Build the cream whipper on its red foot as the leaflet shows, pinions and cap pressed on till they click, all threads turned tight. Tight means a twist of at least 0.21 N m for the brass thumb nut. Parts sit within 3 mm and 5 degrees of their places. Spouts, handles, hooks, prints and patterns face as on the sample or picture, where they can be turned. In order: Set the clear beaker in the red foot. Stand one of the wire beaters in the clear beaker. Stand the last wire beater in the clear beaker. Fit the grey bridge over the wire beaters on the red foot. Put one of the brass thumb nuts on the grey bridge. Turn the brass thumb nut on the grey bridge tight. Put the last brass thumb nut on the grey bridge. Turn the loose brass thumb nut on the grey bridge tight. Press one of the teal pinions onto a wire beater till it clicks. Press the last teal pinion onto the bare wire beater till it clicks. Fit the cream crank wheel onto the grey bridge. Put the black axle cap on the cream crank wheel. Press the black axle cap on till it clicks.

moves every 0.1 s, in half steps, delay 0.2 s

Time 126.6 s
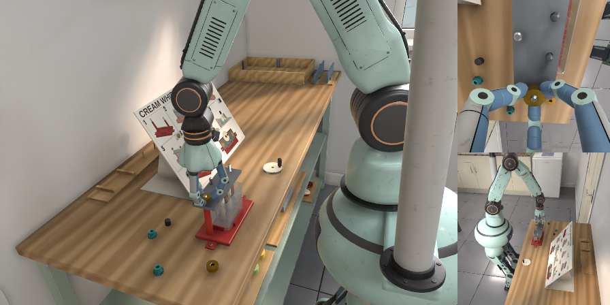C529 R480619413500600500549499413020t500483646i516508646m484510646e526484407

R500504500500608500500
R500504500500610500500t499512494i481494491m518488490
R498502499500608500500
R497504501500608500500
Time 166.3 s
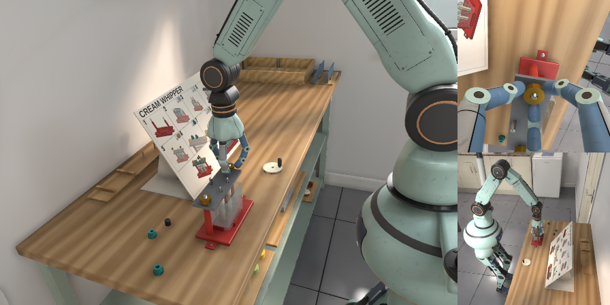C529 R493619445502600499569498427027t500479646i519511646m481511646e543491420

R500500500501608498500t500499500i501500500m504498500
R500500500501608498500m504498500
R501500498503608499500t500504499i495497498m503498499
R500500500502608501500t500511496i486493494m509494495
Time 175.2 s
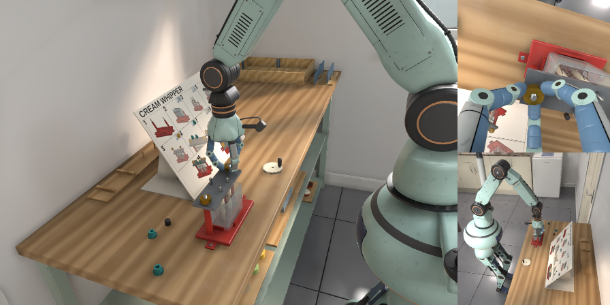C529 R494619445502600499422501438021t500482646i517509647m485510646e543491420

R500498500501610498500
R500500500503610499500
R500500500503612499500
R500498500502608501500
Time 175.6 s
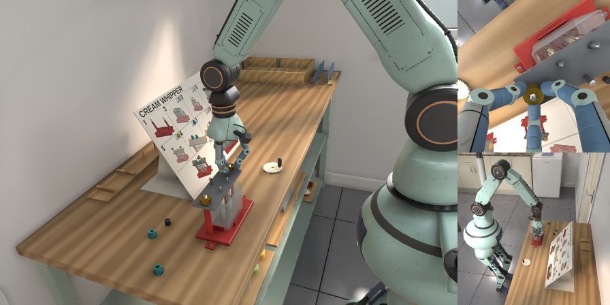C529 R494619445502600499401502515021t500482647i517509646m485509646e543491420

R500500500500610500500
R500500500500610500500
R500500500502608501500
R501500498503612499500
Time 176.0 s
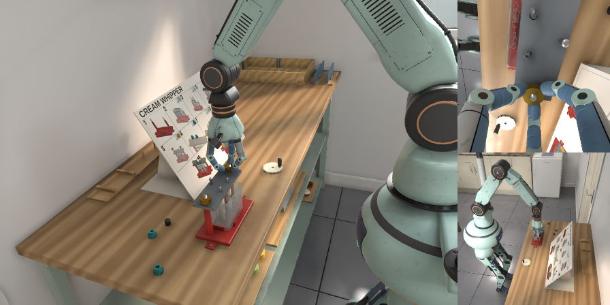C529 R494619445502600499443502582021t500482646i516509646m485509646e543491420

R499498497501610498500
R498500499500608500500
R500500500502610501500m517487489
R500498500503610499500
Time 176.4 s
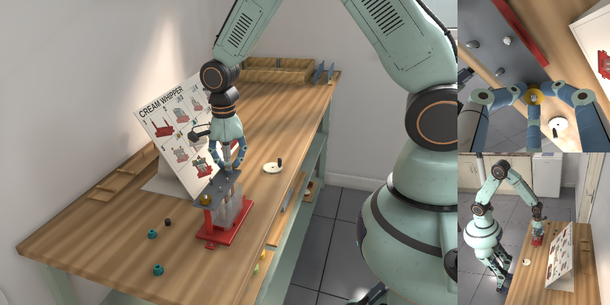C529 R493619445502600499521501598021t500482646i516509646m484510646e543491420

R500500500503608499500
R501500498502610501500
R499498497502610501500
R498500499500608500500
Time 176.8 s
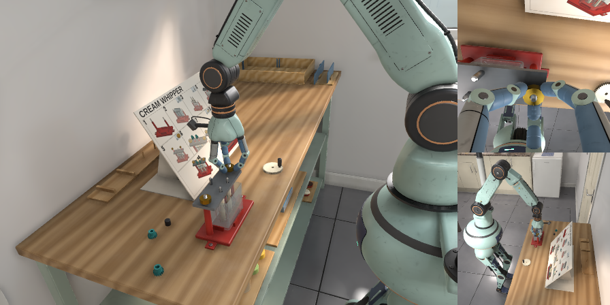C529 R494619445502600500586499551021t500482646i516510646m484509646e543491420

R498500499500600500500
R498498499500566500500
hold
hold
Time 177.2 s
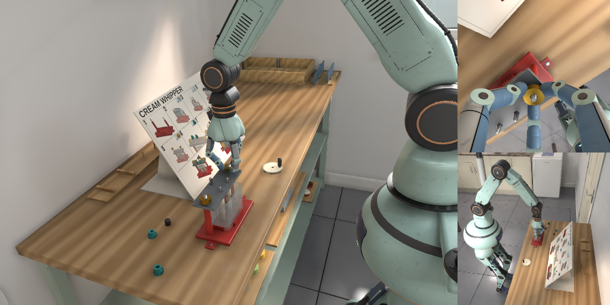C529 R494619445502600499598498478021t500482646i516510646m484509646e543491420

hold
R498500499500496500500t500507496i490494495m509493495
R500500500500486500500t500501500i499500500m501500500
R500498500500452500500t500498500i502501500m498501500
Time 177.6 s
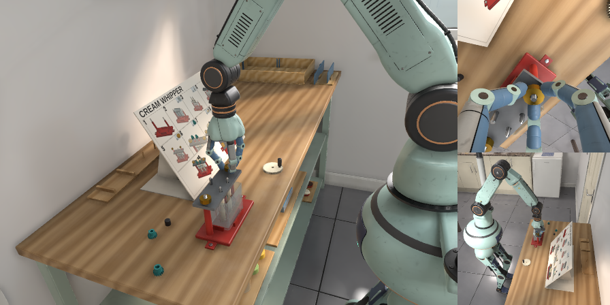C529 R494619445502600499597498475021t500482646i517510647m484510646e543491420

R500500500500416500500t500496500i503502500m497502500
R501500498500400500500t500494500i505502500m495503500
R501500498498394499500t500494500i504502500
R500500500498398499500t500497500
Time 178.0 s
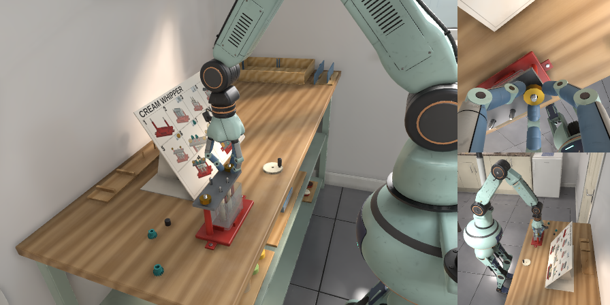C529 R494619445502600500596498527030t500477647i520512647m481511647e543491420

R499500502497396501500m499500500
R500500500497396501500
R500500500499394502500
R500500500500396500500
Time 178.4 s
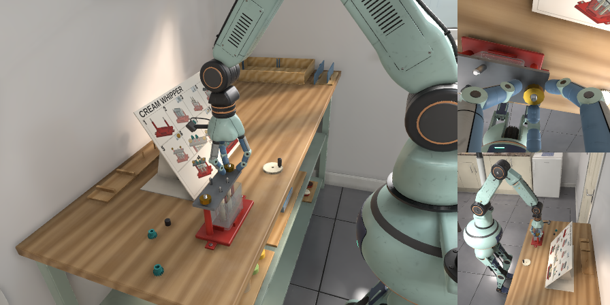C529 R494619445502600499550500587036t500474647i522513647m478513647e543491420

R500500500500396500500
R500500500498396499500
R500500500498398499500
R500500500497394501500
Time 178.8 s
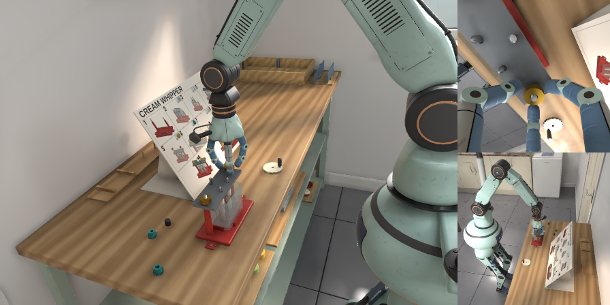C529 R494619445502600500475501597036t500474647i522513647m478513647e543491420

R500500500497396501500
R500500500500398500500
R500500500500396500500
R500500500498394499500
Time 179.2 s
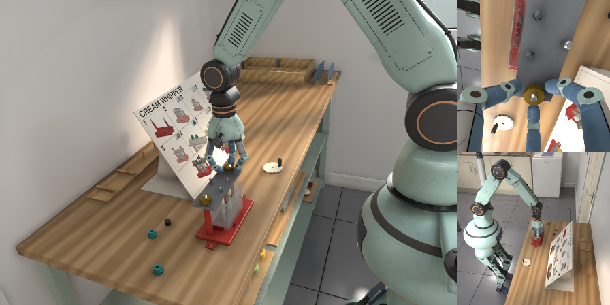C529 R494619445502600499414502552036t500474647i522513647m478513647e543491420

R499500502498398499500
R500500500500396500500
R500500500499394502500
R500500500497396501500
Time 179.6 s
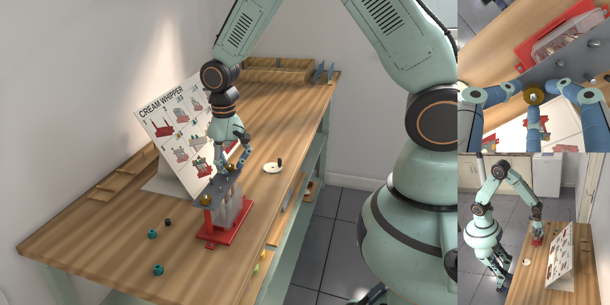C529 R494619445502600499403502477036t500474647i522513647m478513647e543491420

R500500500498398499500
R500500500500396500500
R500500500500396500500
R500500500500396500500
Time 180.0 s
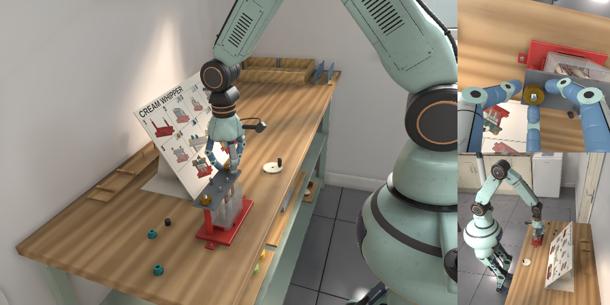C529 R494619445502600499447500415036t500474647i522513647m478513647e543491420

R500500500498396499500
R500500500498398499500
R500500500499398502500
R500500500499396502500
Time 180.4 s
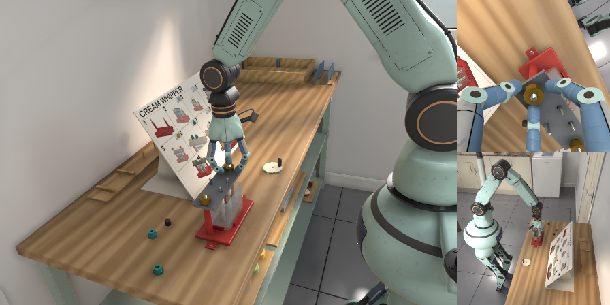C529 R494619445502600499522499402036t500474647i522513647m478513647e543491420

R500500500498402499500
R500500500498438499500
R500500500500476500500
hold
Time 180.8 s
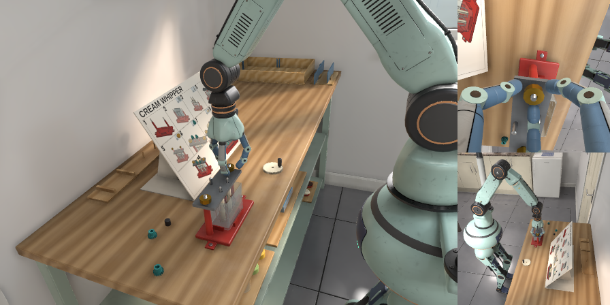C529 R494619445502600499576498436036t500474647i522513647m478513647e543491420

hold
R500500500500506500500t500505500i495497500m505497500
R500500500500510500500
R500500500500516500500t500505500i495497500m505497500
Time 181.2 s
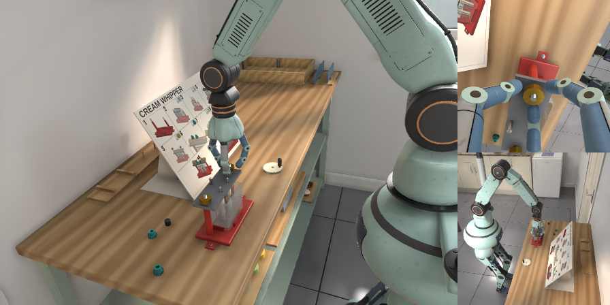C529 R494619445502600499577498436034t500475647i521513647m479512647e543491420

R500500500500530500500t500505500i495497500m505497500
R500500500500562500500t500505500i495497500m505497500
R500500500502594501500t500503499i495498498m505497498
R500502500502606501500t500508496i487494493m512493493
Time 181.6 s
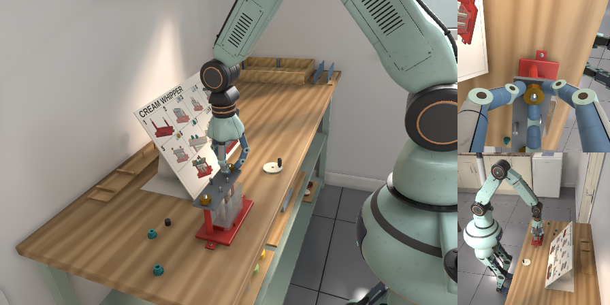C529 R494619445502600499557498418024t500480647i518509648m483510648e543491420

R498502499500608500500t500514492i481491488m518489488
R498500499501612498500t500515492i480491488m519488488
R500500500503610499500
R500498500502610501500
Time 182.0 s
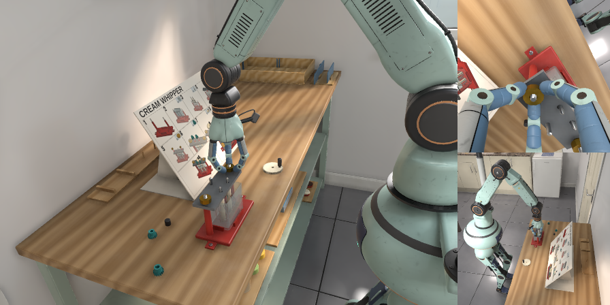C529 R494620445502600499481499402021t500482646i517508646m485510646e543491420

R500498500500608500500m518488489
R500498500500610500500i480493490
R500498500503610499500
R500498500503610499500
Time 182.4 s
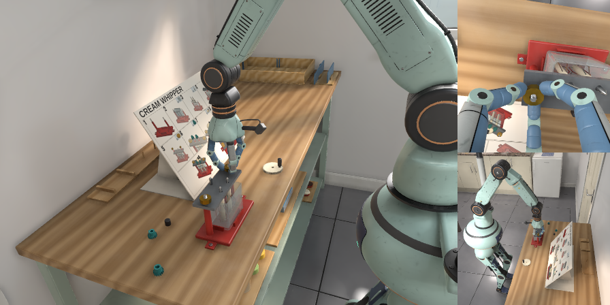C529 R494620445502600499415501447021t500482646i516508646m484510647e543491420

R500500500500608500500
R500500500500610500500
R500498500500610500500
R500498500502608501500i480493489m518487488
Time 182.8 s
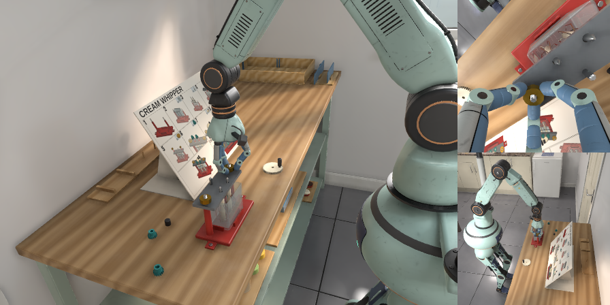C529 R494620445502600499404502527021t500482646i516508646m484509647e543491420

R500500500503610499500
R500498500501612498500
R500498500500610500500
R502498501502610501500
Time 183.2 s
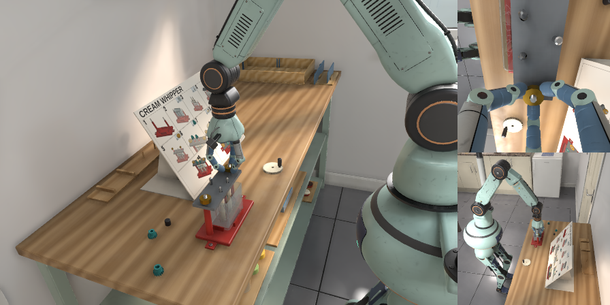C529 R493620445502600499453502588021t500482646i515509646m483509647e543491420

R502498501502610501500
R502498501500610500500
R503498499500608500500
R501498498501610498500
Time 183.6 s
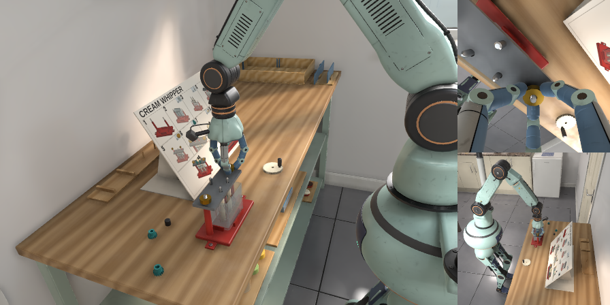C529 R493620445501600499532500595021t500482646i515509646m483509647e543491420

R501498498503610499500
R501498498503612499500t500513494i480493490
R501498498502610501500
R501498498500610500500
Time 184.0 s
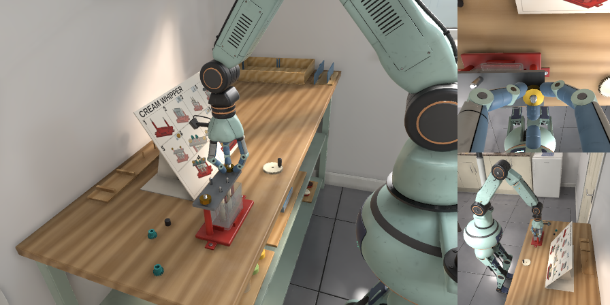C529 R493620445502600499591499541021t500482646i515509646m483509647e543491420

R501498498500600500500
R501498498500564500500
hold
R499498497500504500500
